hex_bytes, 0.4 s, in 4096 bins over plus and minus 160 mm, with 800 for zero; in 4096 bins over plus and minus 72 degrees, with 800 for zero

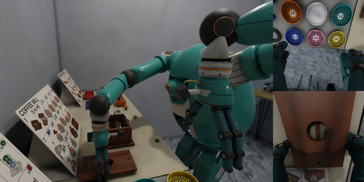R -127 418 529, 0 100 0, 29 0 -96, 118, tips 0 -69 146, 12 65 147, -12 65 147. L 156 191 320, 0 100 -1, -29 0 96, 126, tips 0 75 145, 12 -74 147, -12 -74 147. Base. Camera 442, 0 24 97, 100 -2 0

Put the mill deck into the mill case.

81E7C64BA8008057C730280080F7F88008008008007F47FE800800800800800800000800800800800800800800800800800800800
